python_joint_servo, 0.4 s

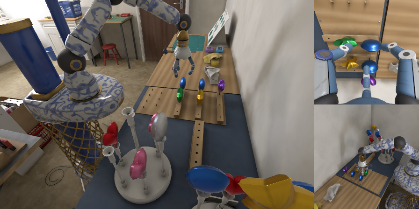R joints -55 43 -38 87 29 60 -51, 510 261 165, 0 0 -100, 50 87 0, 73, tips 0 -45 147, 39 22 147, -39 22 147. Torso joints 574. Base. Camera 601 -533 600, -23 73 -64, 97 24 -7
arm.servo_j([-0.960, 0.755, -0.661, 1.525, 0.514, 1.042, -0.886])
arm.gripper.move(0.073)
arm.move_thumb(0.000, -0.045, 0.147)
arm.move_index(0.039, 0.022, 0.147)
arm.move_middle(-0.039, 0.022, 0.147)
torso.move(0.574)
base.move(0.000, 0.000, 0.000)

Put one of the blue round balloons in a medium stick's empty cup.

arm.servo_j([-0.968, 0.782, -0.643, 1.494, 0.523, 1.036, -0.857])
arm.gripper.move(0.074)
arm.move_middle(-0.038, 0.022, 0.147)
